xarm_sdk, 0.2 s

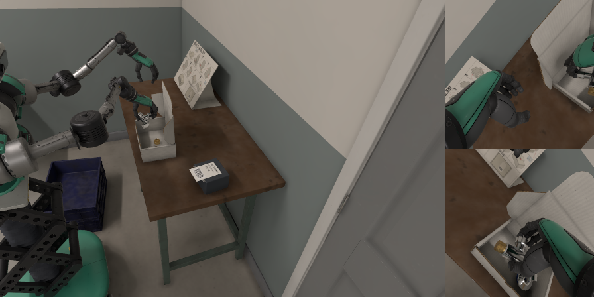R 563 175 1016, 0 -1 -100, 98 21 -1, 53, tips 16 15 124, 21 82 125, 4 84 126, -12 77 121, -27 79 109. L 624 331 1123, 0 -1 -100, -92 40 0, 41, tips 15 -18 124, 21 -75 125, 4 -75 125, -13 -75 122, -28 -77 109. Base. Camera 336 -990 1771, 39 68 -63, 89 -44 8
right.set_servo_cartesian([563.1, 175.4, 1016.3, -179.7, 0.5, 102.3])
right.set_gripper_position(471)
right.move_thumb(15.9, 15.0, 124.4)
right.move_index(21.2, 82.5, 125.3)
right.move_middle(4.3, 83.9, 125.5)
right.move_ring(-12.1, 76.5, 121.4)
right.move_little(-27.3, 78.8, 109.0)
left.set_servo_cartesian([624.0, 330.9, 1122.7, -180.0, -0.4, -113.8])
left.set_gripper_position(365)
left.move_thumb(14.7, -18.5, 124.3)
left.move_index(21.0, -74.6, 125.4)
left.move_middle(3.6, -74.9, 125.4)
left.move_ring(-12.6, -75.0, 121.5)
left.move_little(-27.6, -76.9, 109.5)
base.move(0.0, 0.0, 0.0)

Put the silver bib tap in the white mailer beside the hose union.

right.set_servo_cartesian([562.5, 174.1, 1017.8, -179.7, 0.5, 102.2])
right.set_gripper_position(342)
right.move_thumb(17.4, 50.0, 114.4)
right.move_index(20.5, 60.6, 122.0)
right.move_middle(4.5, 70.2, 122.6)
right.move_ring(-12.1, 76.8, 121.4)
right.move_little(-27.3, 79.0, 109.0)
left.set_servo_cartesian([623.5, 329.5, 1123.4, -179.9, -0.4, -113.8])
left.set_gripper_position(364)
left.move_thumb(14.7, -18.1, 124.3)
left.move_index(21.0, -74.6, 125.3)
left.move_middle(3.6, -75.5, 125.5)
left.move_ring(-12.6, -74.4, 121.4)
left.move_little(-27.4, -76.5, 109.4)
base.move(-1.5, 32.3, -3.4)
